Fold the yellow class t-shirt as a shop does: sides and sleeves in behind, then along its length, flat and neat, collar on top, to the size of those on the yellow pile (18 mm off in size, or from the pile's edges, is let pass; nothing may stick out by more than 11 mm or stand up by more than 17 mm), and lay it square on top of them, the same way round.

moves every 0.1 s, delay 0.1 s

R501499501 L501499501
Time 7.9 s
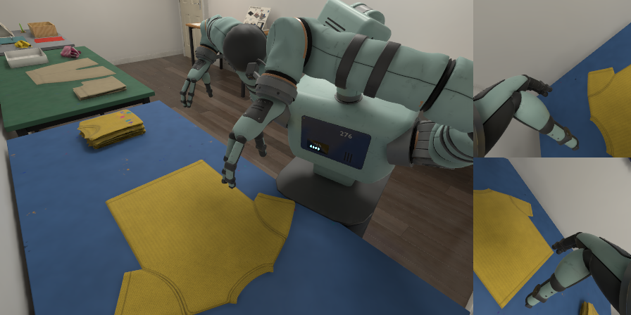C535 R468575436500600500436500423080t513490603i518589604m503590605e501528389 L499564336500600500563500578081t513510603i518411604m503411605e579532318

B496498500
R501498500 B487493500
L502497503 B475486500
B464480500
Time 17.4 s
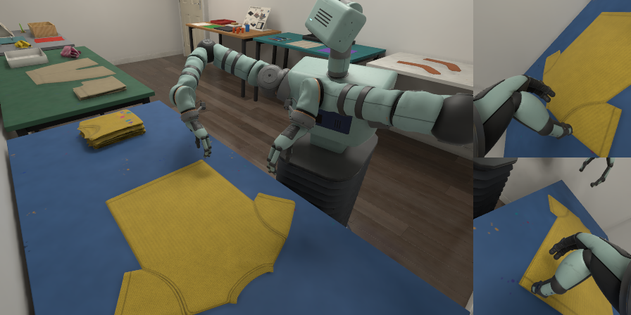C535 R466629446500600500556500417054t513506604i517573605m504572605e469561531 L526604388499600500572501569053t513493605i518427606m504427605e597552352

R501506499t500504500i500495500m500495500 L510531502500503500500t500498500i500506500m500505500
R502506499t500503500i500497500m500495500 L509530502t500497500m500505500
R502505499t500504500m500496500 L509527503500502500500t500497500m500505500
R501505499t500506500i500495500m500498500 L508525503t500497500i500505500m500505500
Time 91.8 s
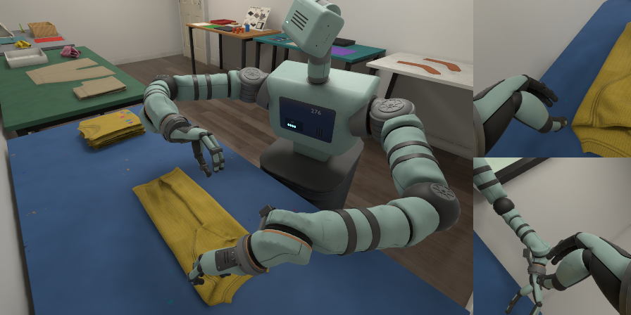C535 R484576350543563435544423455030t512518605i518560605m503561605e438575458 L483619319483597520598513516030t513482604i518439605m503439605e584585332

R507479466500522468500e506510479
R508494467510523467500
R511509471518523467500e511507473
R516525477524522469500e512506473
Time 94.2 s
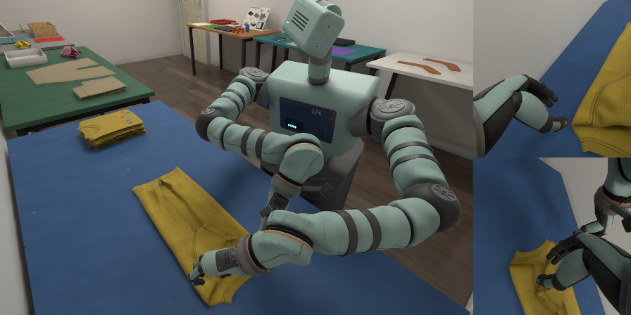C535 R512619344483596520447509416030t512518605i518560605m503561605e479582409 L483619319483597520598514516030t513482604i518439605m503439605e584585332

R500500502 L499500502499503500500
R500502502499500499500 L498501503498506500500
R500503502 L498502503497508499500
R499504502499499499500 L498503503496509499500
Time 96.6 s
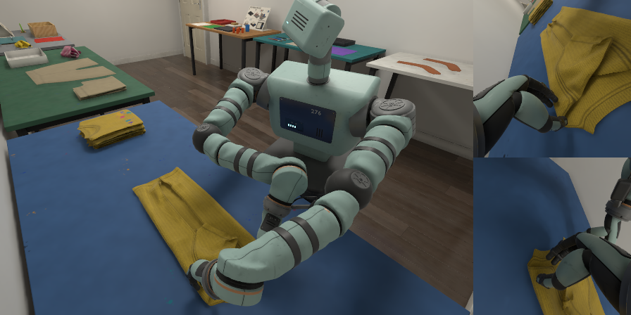C535 R512637344490599513451507413028t513519605i518559605m503560605e476596413 L479637322500600501577500437028t513481604i518440605m503440605e553588349

hold
hold
hold
hold
R499500502 L502499503
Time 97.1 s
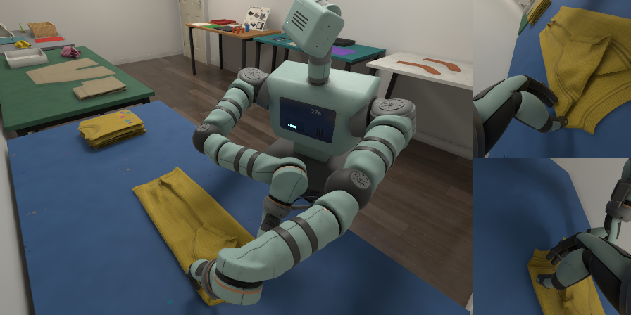C535 R512637344490599513451507413028t513519605i518559605m503560605e476596413 L479637322500600500577500436028t513481604i518440605m503440605e554588349

R498504502 L503503504
R497506501 L503505505
R497507501 L504506504
R498505501 L504505504
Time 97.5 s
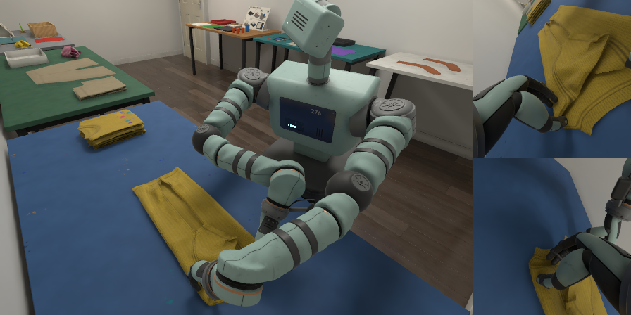C535 R510640344490599513451507413028t513519605i518559605m503560605e475597414 L480640323500600500577500436028t513481604i518440605m503440605e555590348

R499502501500500501500 L503503503
R500501502 L502501503
R500501502500500500500 L502501503
R500502502
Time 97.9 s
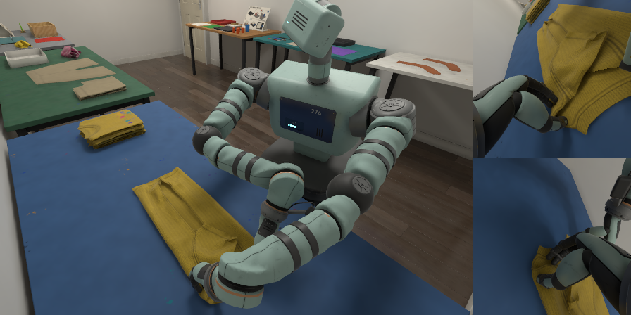C535 R510641344489598513451506413028t513519605i518559605m503560605e475598414 L480641323500600500577500436028t513481604i518441605m503441605e555591348

hold
Ri500501500
L502501502
Li500499501m501499501
R500501501t499500500
hold
L502502502m500498501
Rt500501500 Lt500497499i500502499m499500500
R499501500t501508499i500497500m500497500 L501501503500500499500t500492499i500506499m500502500
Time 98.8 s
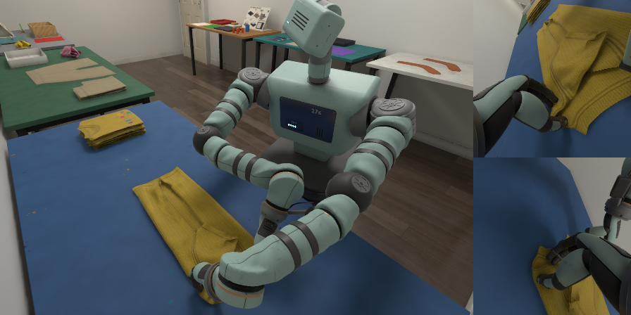C535 R510641344489599513451506413027t512519605i517559605m503560605e475598414 L480641323499600500577501436027t513481604i517441605m504441605e555591348

Rt502517495i500491498m500494498 L500501504t501484496i500510497m500505498
R498501500t503526491i500485496m500491497 Lt502477493i500515496m500507498
R499501499t503526489i500483495m500490497 L501501504t503475490i499517494m500508497
R499500499t502517493 Lt502483493m500506499
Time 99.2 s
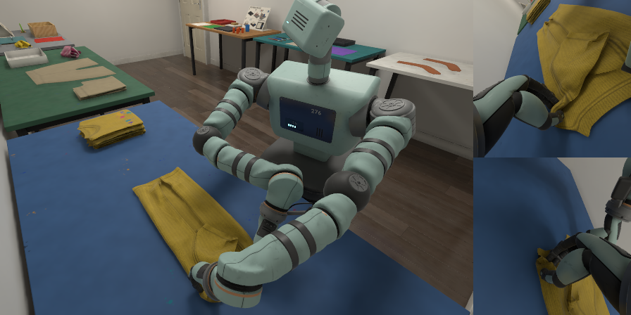C535 R509641344489598513451506413003t514536600i518550603m503553603e476598414 L479641323500600500577500436003t514465601i518451603m504447603e554591349

R499500500t502515493i499489496m500494498 L502500504t502486493i499512496m500505499
R499501500t501514493m501494498 L501501504t502488495i500511497m500503500
R498502499t501517492i499487495m501493498 L500501505t503484492i500514495m500504499
R497502498t502518492i500486495m501492498 L499501505t503483491i500515494m500505499
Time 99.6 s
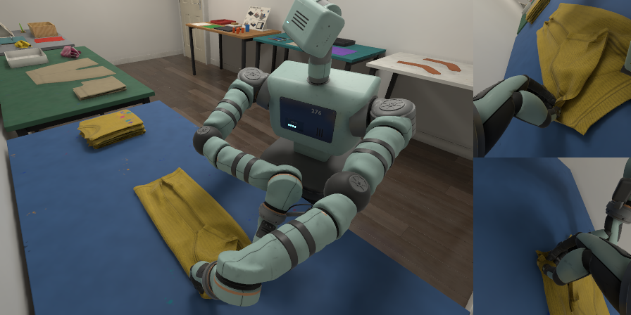C535 R509641343489598513451506413001t514536601i517549603m503551603e476598414 L479641324500600500577500437000t513464601i516452603m504452602e554591349

R497502498t502518491 L499502505t503481491i500516494m500505499
Rt502520490i499485494m500492496 Lt503481490i501516493
R499503499m500491496 L501502502t504480490i502517493m500505499
hold
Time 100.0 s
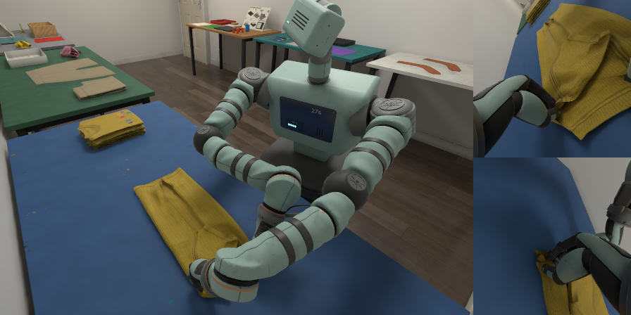C535 R508641342489599513451506413001t515536601i518549604m504550604e476598414 L478641325500600500577500437000t512464601i514452604m503455602e553591350

Rt502521490 Lt504479489
Ri500484493 Lt502478489i497516493m501505498
R499502501
Rt503521489m500491496 Li496515493
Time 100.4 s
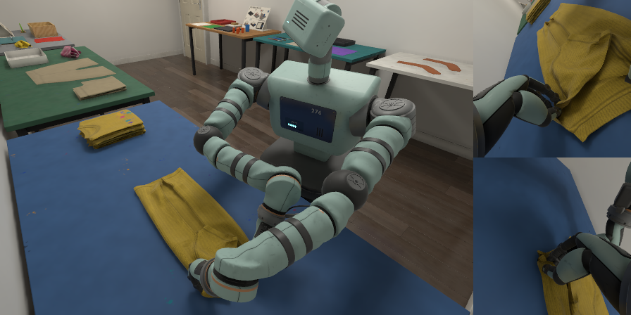C535 R508641342489599513451506413000t513536602i515549604m504549604e476598414 L478641325500600500577500437000t512463601i518454604m504455603e553591350

Li501517493
Li501517492
Lt505478488i500517492m500506497
Lt505477488m500507497
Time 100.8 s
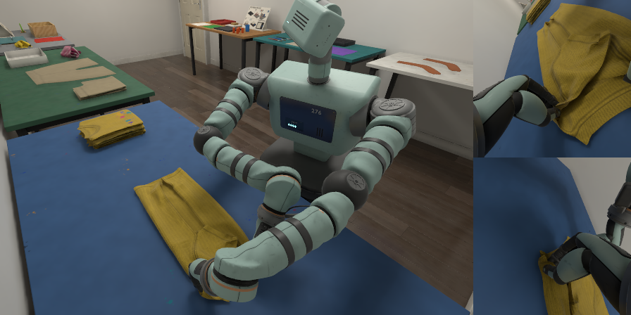C535 R508641342489599513451506413000t513536602i514549604m503549604e476598414 L478641325500600500577500437000t511464602i518455604m504455603e553591350

hold
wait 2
R499499502499500499500 L502499502i499517492
R498495503498500498500 L501495503
R498490503498500498500 L500491504
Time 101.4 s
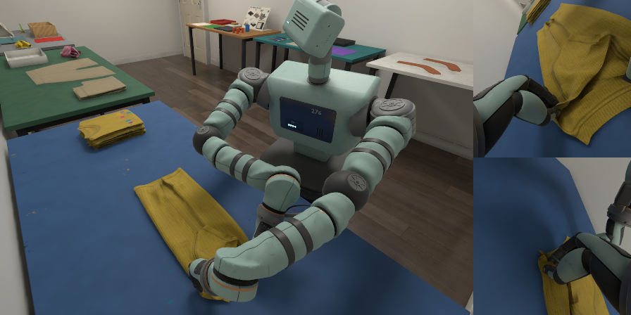C535 R508641342490599512451505413000t513536602i514549604m503549604e474598415 L478640325500600500577500436000t511464602i517455604m504455604e554591349

R498487504497500497500 L500487505499500499500t505476487
R498485506496500497500i503483493 L501485507i500518491
R498484506496500497500 L500484507499500500500
R497484506496500496500t503522489 L499484507499500500500
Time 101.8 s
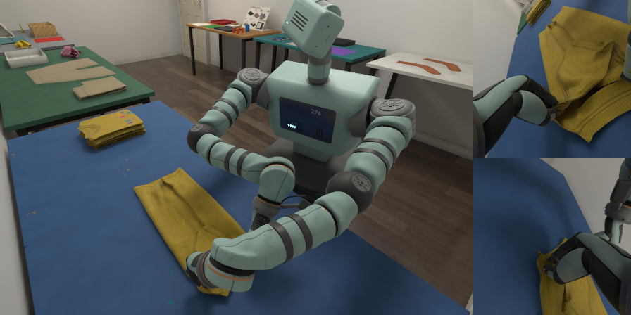C535 R507636343494600507451503413000t513536602i515549604m503549604e471597416 L477636326501600499577498436000t511464602i517455605m503455604e555590348

R496484506496500496500m501491496 L498484507499499499500
R495483507495501496500i500482492 L497483508
R495482508495501496500m501490496 L497483508499500499500
R495482509496500496500t502523488 L497483509
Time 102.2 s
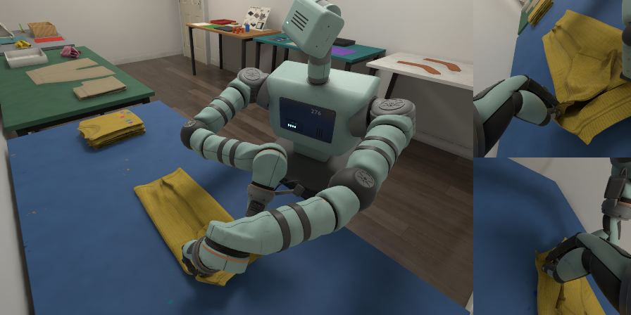C535 R505628346501600499451499413000t516537602i521548605m503547604e465596420 L475628329503600497578496437000t511464602i517455605m503455604e555586348

R494483510496500496500 L496484510499500499500
R493484510495500496500 L496485510498500499500
R493485510495500497500m500492496 L495485511
R494485510496500497500 L495486511499500499500
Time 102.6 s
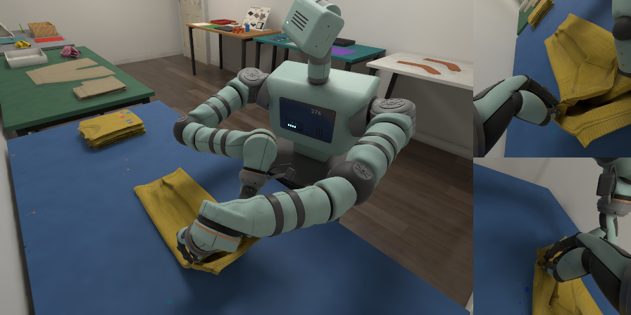C535 R502621350506599491451496413000t515538602i522548605m503545604e459595425 L472622333504600495577494437000t511464602i517455605m503455604e553582348

R494486511497500497500 L496487510
R494487510497500497500t502522488i494482492 L496488510499500500500
R495489509497500497500 L496489510499500500500
R496490508497500498500m502493497 L497491509
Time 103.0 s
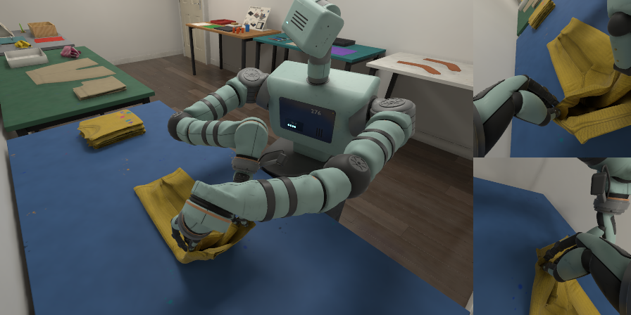C535 R499616354511598486450493413000t513539602i520548605m502544604e454594430 L470617337505600494577492437000t511464602i517455605m503455604e551580350

R496491507497500498500i497481491 L497492507499500499500
R498495504i498480491 L499495505
Rm501492496 L501498503500500500500
R501499501t503523487
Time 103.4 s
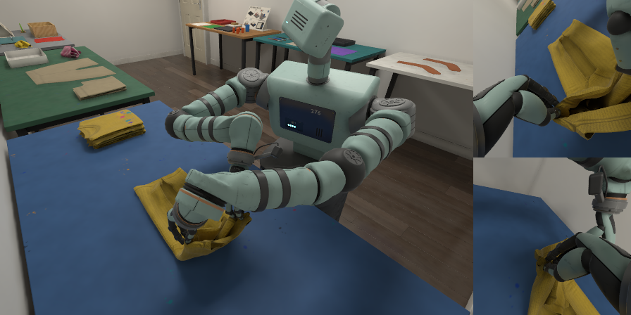C535 R498614355513598483450492414000t513539602i517549605m503545604e452594433 L468615338506600493577491437000t511464602i517455605m503455604e549578352

Ri499479490
hold
hold
Rt503523487m501491495 L504498502
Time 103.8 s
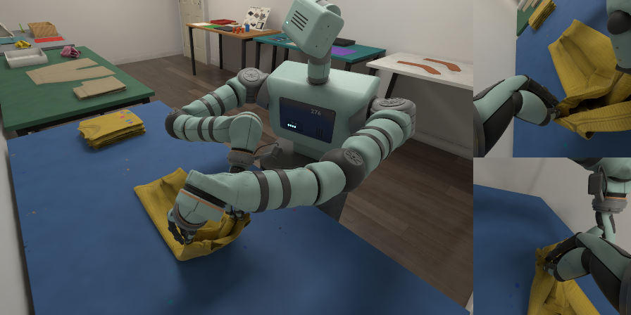C535 R498614355513598484450492414000t514539602i519549606m503545605e452594433 L468615338506600493577492437000t511464602i517455605m503455604e549578352

L505499502
hold
hold
hold
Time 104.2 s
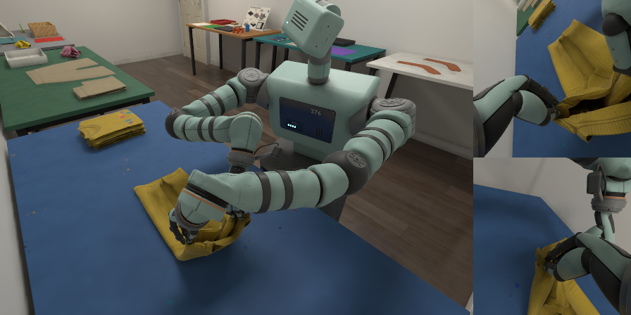C535 R498614355513598484450492414000t514538602i519549606m504545605e452594433 L469615338506600493577492437000t511464602i517455605m503455604e550579351

R501498501
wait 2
B499498500
B497489500
B494476500
B491463500
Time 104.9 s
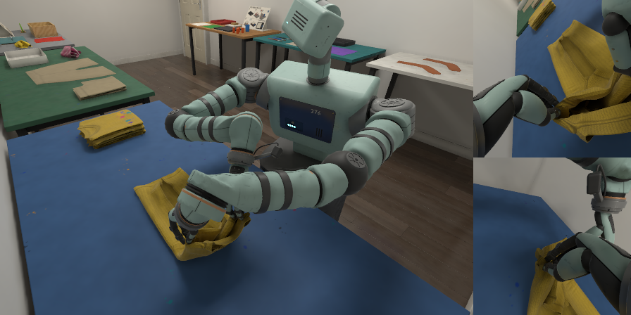C535 R497614357512598484450492414000t514538602i519549606m504545605e449594437 L468616340505600494577492437000t511464602i517455605m503455604e547579355

L497497507 B489453500
B487446500
B486442499
B486441499
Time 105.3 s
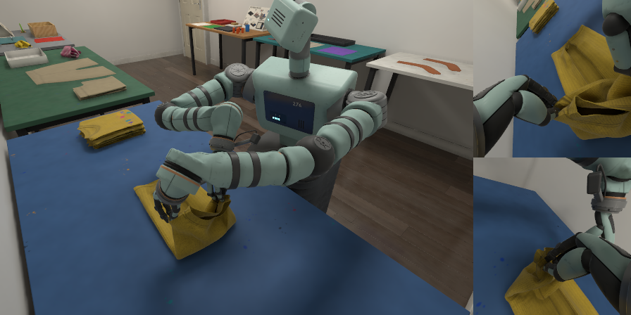C535 R484614373513598484450492414000t514538602i519549606m504545605e438594450 L455615356506600493577491437000t511464602i517455605m503455604e536579369

B486444500
B488450500
B490458499
B492468499
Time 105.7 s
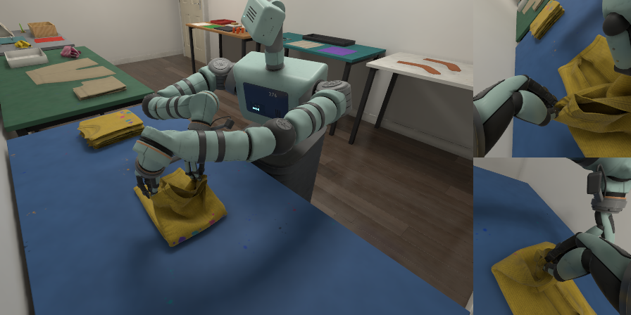C535 R467614396513598483450492414000t514538602i519549606m504545605e420594474 L437615378506600493577491437000t511464602i517455605m503455604e518579392

B495481500
hold
hold
hold
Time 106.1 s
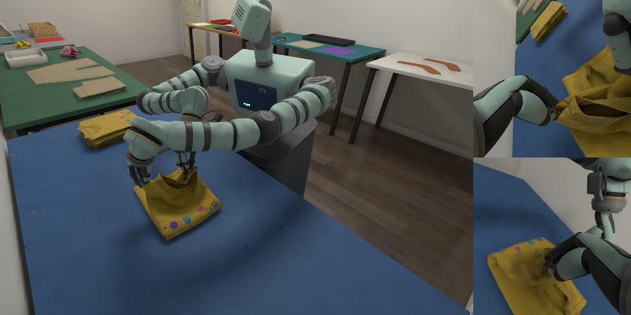C535 R462614401513598483450492414000t514538602i519549606m504545605e417594477 L433615384506600493577491437000t511464602i517455605m503455604e515579396

hold
hold
hold
hold
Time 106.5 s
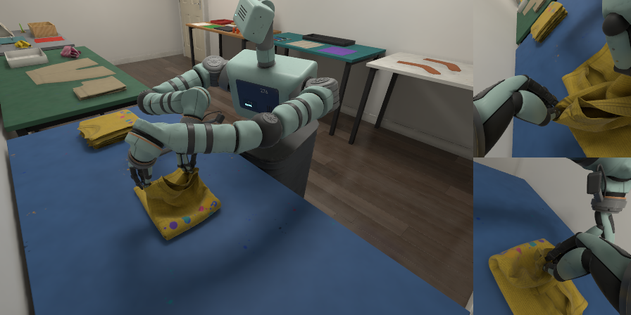C535 R463614401513598483450492414000t514538602i519549606m504545605e417594478 L433615384506600493577491437000t511464602i517455605m503455604e515579396

hold
hold
hold
hold
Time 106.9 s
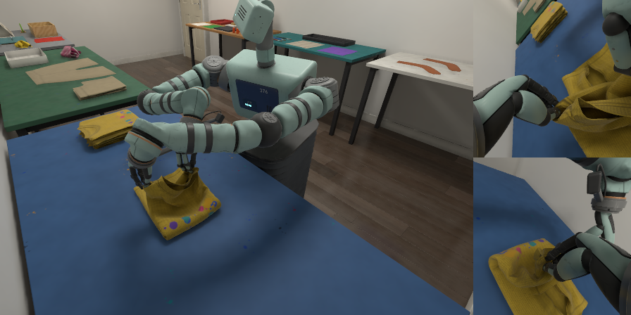C535 R463614400513598484450492414000t514538602i519549606m504545605e417594478 L434615383506600494577492437000t511464602i517455605m503455604e515579396

R502498501 L503498501
R504498499 L505498499 B500499498
R507499496500499500500 L509499496500499500500 B500497496
R509499494500498500500 L512499493500498500500 B500494493
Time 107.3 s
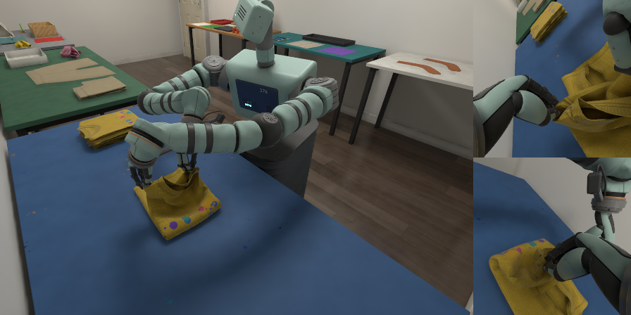C535 R463614400513598484450492414000t514538602i519549606m504545605e417594478 L434615383506600493577492437000t511464602i517455605m503455604e515579395

R512498491500498500500 L515498490500498500500 B499492491
R515498490499498500500 L517498488500498500500 B499491489
R519498488499497500500 L521498486500497500500 B499490487
R522498486500497500500 L524498483500497500500 B499488485
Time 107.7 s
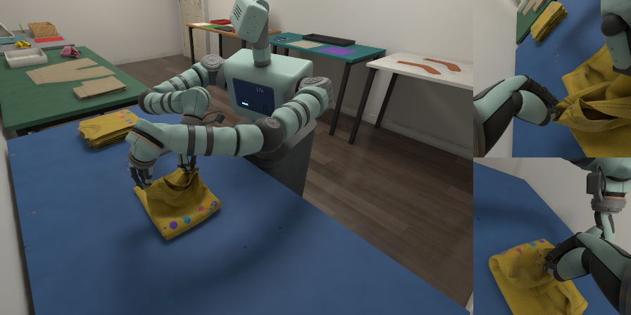C535 R463614400513598483450492414000t514538602i519549606m504545605e418594478 L434615383505600493577492437000t511464602i517455605m503455604e516581393

R524498484500497500500 L526498481500497500500 B499486483
R524498483500496500500 L528498480500496500500 B499486482
R525498483499496500500 L528499479500496500500 B499485481
R527498482499496500500 L530499478500496499500 B499485480
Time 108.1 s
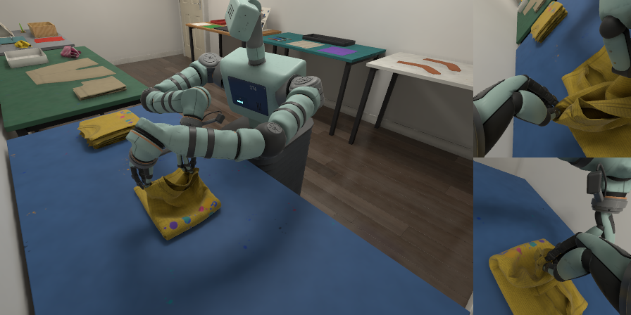C535 R463614400513598484450492413000t514538602i519549606m504545605e420593481 L434615383505600493577492437000t511464602i517455605m503455604e517583390

R527498482499496500500 L530498478500496499500 B499485480
R527498482500496500500 L529498478500496500500 B499484481
R526498483500496500500 L529499478500496500500e523499490 B498484481
R524498484499497499500 L527498480500497500500 B498486482
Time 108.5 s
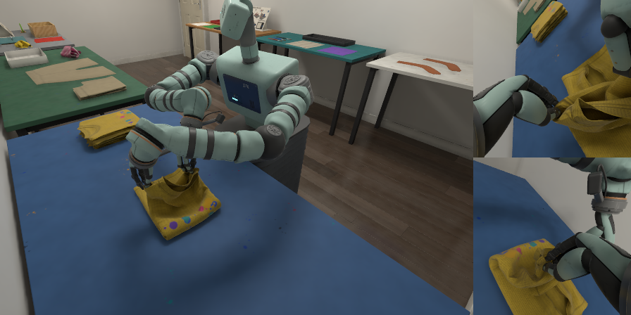C535 R463614400513598485451493413000t514538602i519549606m504545605e423591484 L434616383505600494578492437000t511464602i517455605m503455604e517584390

R524498485499497500500 L526497482500497500500 B499487483
R522499485499497500500 L524499482500497499500 B499487484
R518499487499497500500 L520499484500497499500 B499489486
R515498490499497500500 L517498488 B500491488
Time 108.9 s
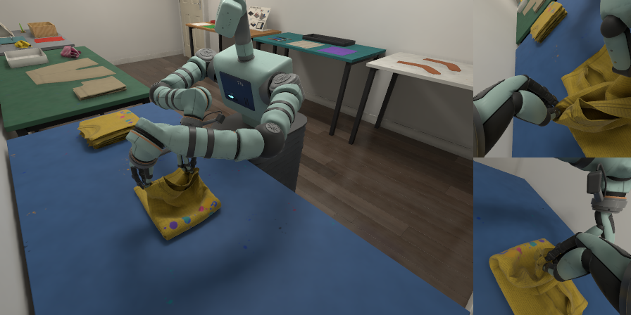C535 R463614400513598484450492414000t514538602i519549606m504545605e427590488 L434615383506600494577492437000t511464602i517455605m503455604e516584391

R514498492 L515498490500498500500 B500492490
R510498494500499500500 L511499492 B499494492
R507498497 L507498496500499500500 B499496495
L504497499
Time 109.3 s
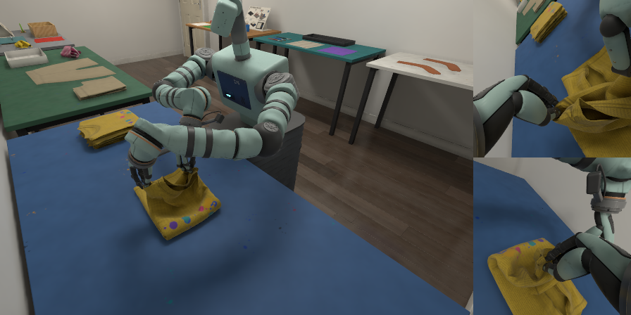C535 R463614401513598484450492414000t514538602i519549606m504545605e429588490 L434615384506600494577492437000t511464602i517455605m503455604e515584392

L502498500
R500499501
hold
hold
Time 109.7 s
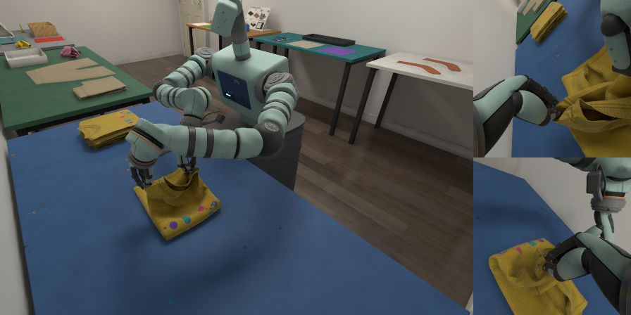C535 R463614400513598484450492414000t514538602i519549606m504545605e429589490 L434616383506600494577492437000t511464602i517455605m503455604e515584392

hold
hold
R499499504499500499500 L499499503499500499500
R497500507498500498500 L498500504497500498500
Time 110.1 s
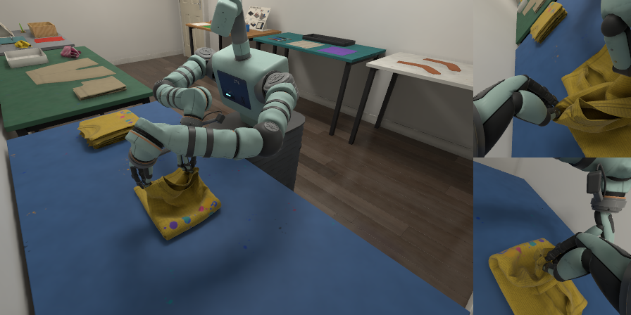C535 R463614401513598483450492414000t514538602i519549606m504545605e428589490 L434616384506600493577491437000t511464602i517455605m503455604e515584392

R495501508497500498500 L496500505496500498500
R495501509496500497500 L496500507496500497500
R495501510496500497500 L496501507496500497500
R495502510496500497500 L495502507496500497500
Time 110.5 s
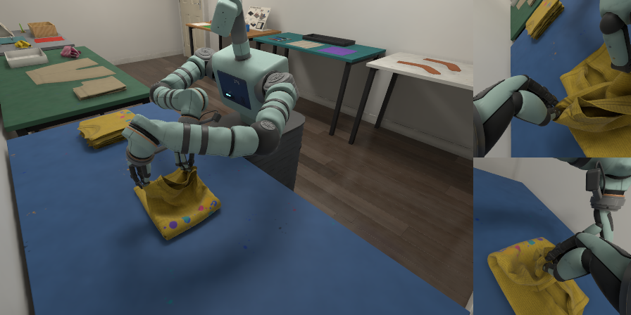C535 R461615404517596478449489415000t514538602i519549606m504545605e423593494 L432617385510599487577484438000t511464602i517455605m503455604e513583393

R494503510496499496500 L495502507495500496500
R494504511496499496500 L495502507495500496500
R494504511495500496500 L494503508495500496500
R494504511495500496500 L495504508494500496500m501508496
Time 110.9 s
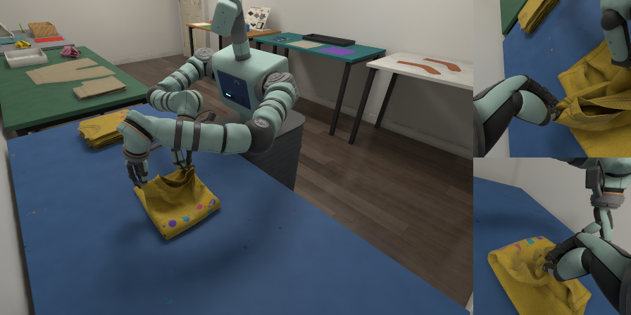C535 R458618408523593471449486415000t514539602i519549606m504545605e418599500 L430619388516597480575475439000t511464602i517455605m503455604e509582394

R494505511495500496500 L495504507494500496500
R494506511494500495500 L495504507494500495500
R494506511494500495500 L495505507493500495500
R495506510494500495500 L495506507493500495500
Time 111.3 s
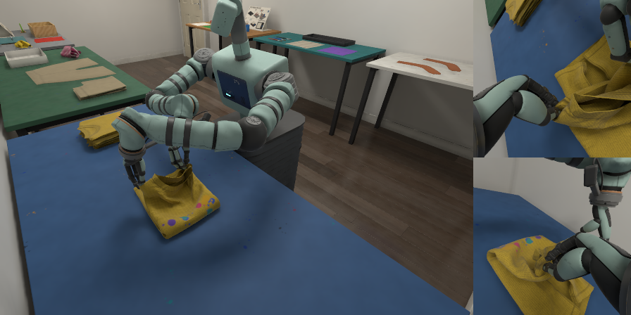C535 R456620411528589464448483416000t514539602i519549606m504545605e414604505 L428621390522593472573465442000t511463602i517455605m505455604e505582396

R495507510494500495500 L495506507494500495500
R496507510494499495500 L495506507493500495500
R496507509494499495500 L496507507493500495500
R496508508494500495500 L496507506493500495500
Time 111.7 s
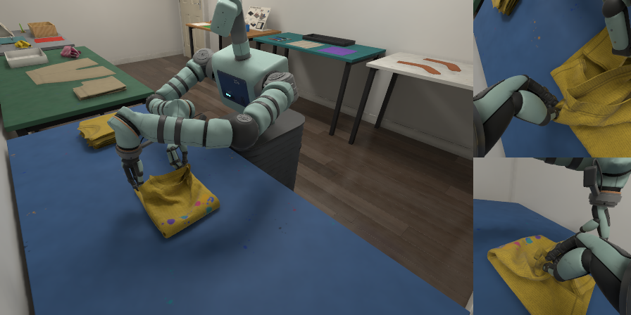C535 R454624415535582456447479418000t514539602i519549606m504545605e411613514 L425625392530587462570452446000t511463602i517455605m505455604e499581399

R496508508495500495500 L496507505494500495500
R496508508495500496500e497511515 L497507505494500495500
R497508507495500496500e498511514 L498507505494500495500
R498507506495500496500e500512513 L498507505495500496500
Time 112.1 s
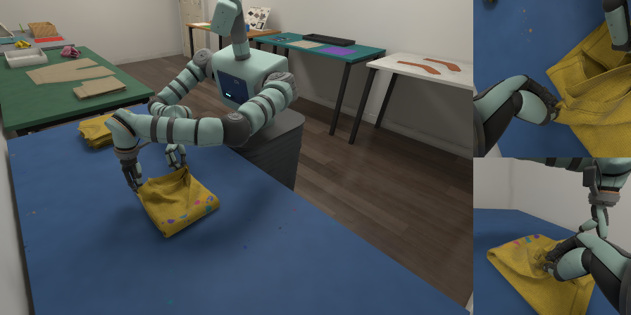C535 R452628418541576449445476420000t514539602i519549606m504545605e410619521 L424629394537581454566442451000t511463602i517455605m505455604e494582402

R498506506496500497500e501511512 L498506504495500497500
R499506505496500497500e501509511 L498505503495500497500
R500506504496500497500 L499504503496500497500
R500504504497500498500 L499504503497500497500
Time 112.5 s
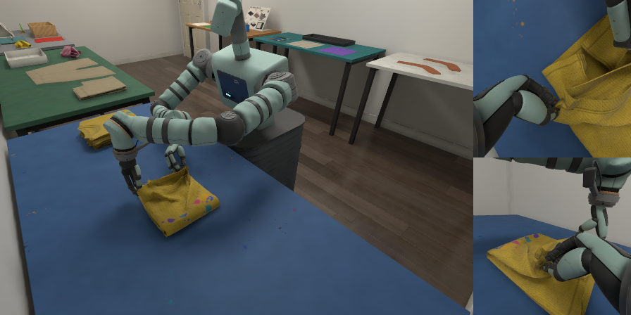C535 R451631420544571445444473422000t514539602i519549606m504545605e411624526 L423632394541575449562436455000t511463602i517455605m505455604e491583405

R500502503 L500502502
hold
hold
hold
hold
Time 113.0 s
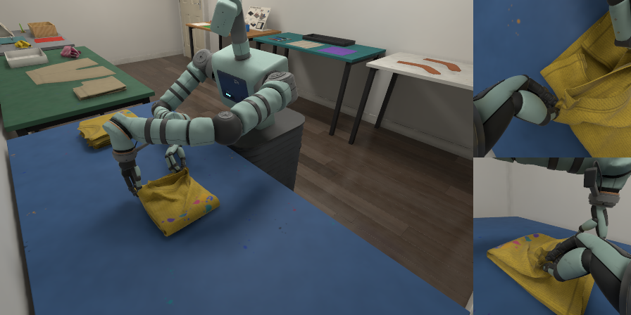C535 R451632420545570444444473422000t514539602i519549606m504545605e411625528 L423633395542574448562434456000t511463602i517455605m505455604e490583405

hold
L499498501
hold
hold
hold
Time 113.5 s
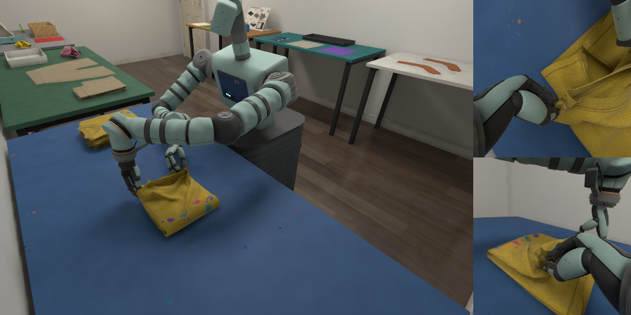C535 R451632420545570444444473422000t514539602i519549606m504545605e411625527 L422633395542574448562434456000t512463602i517455605m505455604e489583406

hold
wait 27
Re492490498
R501498500e482473494
Re477460491
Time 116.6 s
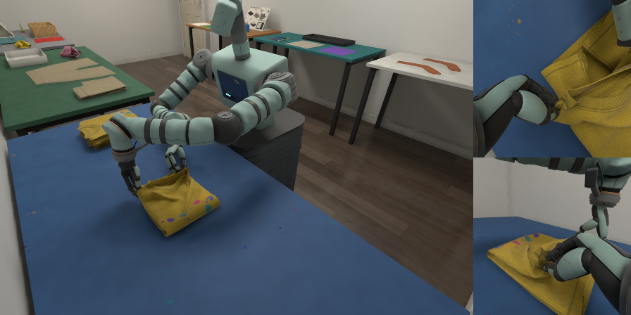C535 R451632420545570444444473422000t514539602i519549606m504545605e408620526 L422633395542574448562434456000t512463602i517455605m505455604e489583406

Re479455490
Re483455489
Re487455488
R500498501e492466491
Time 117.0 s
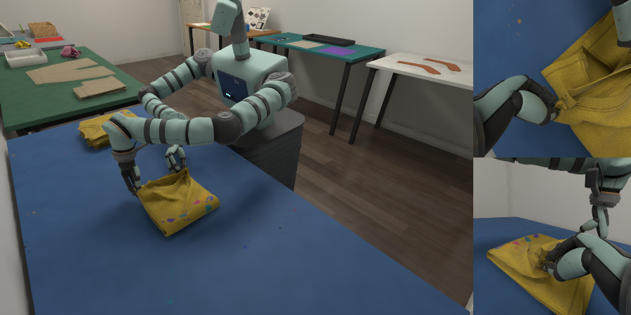C535 R451632420545569443444472422000t514539602i519549606m504545605e400601522 L422633395542574448562434456000t512463602i517455605m505455604e489583406

Re497484496
hold
hold
hold
hold
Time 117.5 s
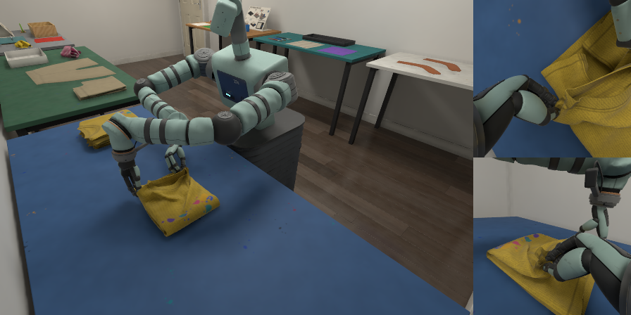C535 R451632420545570444444473422000t514539602i519549606m504545605e400597520 L422633395542574448562434456000t512463602i517455605m505455604e489583406

R500499503499500499500 L500499503
R498500504 L499500504499500500500
R497500505499500499500 L497500505498500499500
R497500506499500499500 L497500506
